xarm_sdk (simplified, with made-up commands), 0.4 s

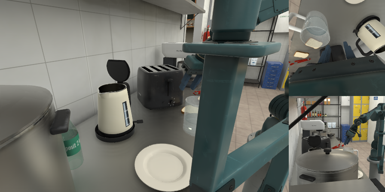R 287 155 226, 43 -1 -90, 28 95 12, 42. Camera -41 648 412, 71 -60 -37, -65 -76 -2
arm.set_servo_cartesian([287.0, 154.7, 225.6, 172.4, 24.6, 160.3])
arm.set_gripper_position(322)

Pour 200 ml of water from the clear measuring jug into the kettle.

arm.set_servo_cartesian([256.4, 139.6, 185.7, 180.0, 26.2, 167.3])
